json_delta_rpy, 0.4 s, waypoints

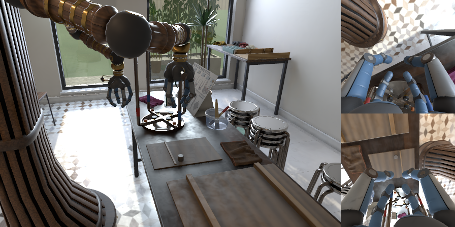R 604 -228 292, -1 0 -100, -60 80 1, 39, tips 0 -30 179, 30 0 179, 0 29 178, -30 0 179. L 392 291 109, 0 0 -100, -26 96 0, 51, tips 0 36 179, 36 0 178, 1 -36 179, -36 0 179. Base. Camera 301 -1199 685, 24 88 -40, 96 -26 1

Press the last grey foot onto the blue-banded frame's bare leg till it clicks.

{"right": {"position": {"x": 8.7, "y": -20.4, "z": -147.3}, "rotation": {"roll": 0.0, "pitch": -0.5, "yaw": 7.3}, "thumb": {"thumb_x": 0.0, "thumb_y": 0.7, "thumb_z": 0.0}, "index": {"index_x": 0.1, "index_y": 0.0, "index_z": 0.0}, "middle": {"middle_x": 0.0, "middle_y": 0.1, "middle_z": 0.0}, "ring": {"ring_x": -0.1, "ring_y": -0.1, "ring_z": 0.0}}, "left": {"position": {"x": 0.1, "y": 0.0, "z": -0.1}, "thumb": {"thumb_x": 0.0, "thumb_y": 0.1, "thumb_z": 0.0}, "index": {"index_x": 0.1, "index_y": 0.0, "index_z": 0.0}, "middle": {"middle_x": 0.0, "middle_y": 0.0, "middle_z": -0.3}, "ring": {"ring_x": -0.1, "ring_y": 0.0, "ring_z": 0.0}}, "base": {"forward": -0.1, "left": 0.0, "turn_left": 0.0}}
